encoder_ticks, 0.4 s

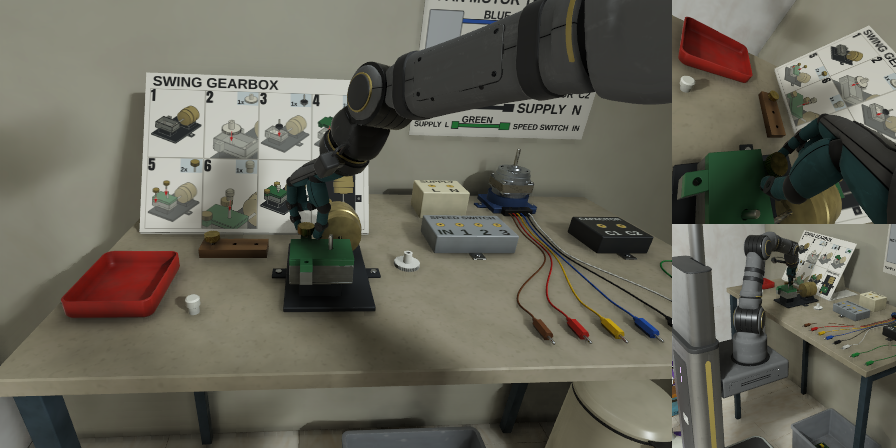R joints -46 17 -13 91 15 37 -17, 466 317 939, -2 0 -100, 74 68 -1, 17, tips 13 19 104, 12 59 106, 5 37 53. Torso joints 428. Base. Camera -33 319 1179, 90 -8 -42, -7 -100 4
1527,2242,1897,3082,2220,2474,1852,17,13,19,104,12,59,106,5,37,53,428,0,0,2048

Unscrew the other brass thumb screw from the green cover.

1180,2367,1593,2978,1886,2666,2737,16,13,19,104,12,58,106,5,37,53,428,0,0,2048
